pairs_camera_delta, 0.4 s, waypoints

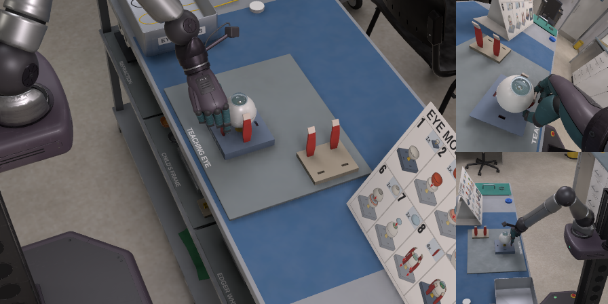R -13 -69 1700, 16 61 78, 34 70 -62, 20, tips 15 22 124, 15 71 126, 7 43 69, -10 41 61, -21 39 55. Base. Camera 1295, -1 -66 -75

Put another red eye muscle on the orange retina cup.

position x=+2 y=-43 z=-56 rotation rx=-0.1 ry=-2.7 rz=-3.0 grip=-1 thumb thumb_x=+0 thumb_y=+0 thumb_z=+0 index index_x=+0 index_y=+0 index_z=+0 middle middle_x=+0 middle_y=+1 middle_z=+4 ring ring_x=+0 ring_y=+0 ring_z=+4 little little_x=+0 little_y=+0 little_z=+4
